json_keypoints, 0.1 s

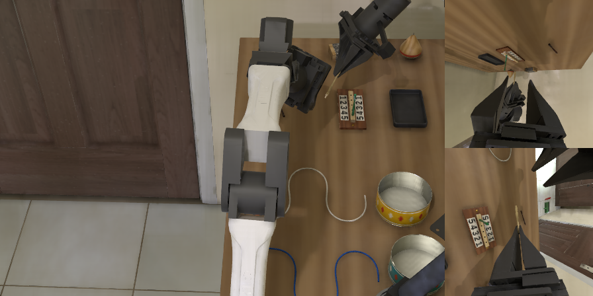R 424 -305 119, 31 61 -73, 46 58 67, 4. L 410 -184 122, 12 -75 -65, 99 11 6, 40. Camera -313 611 1098, 54 -44 -72, -66 -75 -4
{"right": {"points": [386.9, -377.6, 207.4, 418.1, -311.6, 111.4, 429.2, -297.9, 127.4]}, "left": {"points": [395.6, -93.5, 199.3, 439.7, -180.6, 123.4, 380.5, -187.3, 120.1]}}

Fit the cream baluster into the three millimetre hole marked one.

{"right": {"points": [385.0, -376.3, 213.5, 418.6, -319.1, 113.0, 426.9, -305.7, 125.4]}, "left": {"points": [389.5, -97.1, 204.6, 436.8, -179.0, 124.9, 377.8, -186.0, 119.4]}}
